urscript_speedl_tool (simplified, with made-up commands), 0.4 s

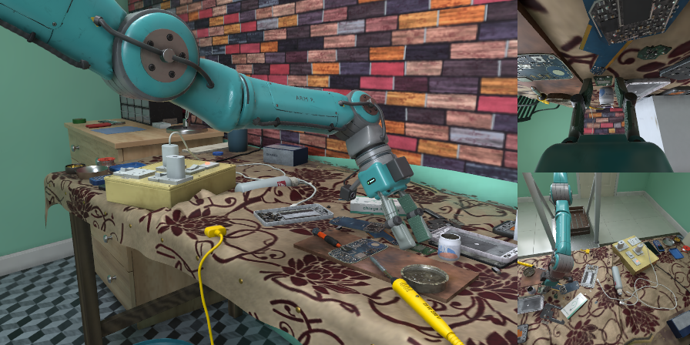R 254 284 716, 37 82 -44, 77 0 64, 38. Camera 303, 0 23 97, 100 2 0

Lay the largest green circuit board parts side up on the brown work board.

speedl(in_tool([0.000, 0.000, 0.001, -0.01, 0.00, 0.00]), a=5)
rq_move(181)
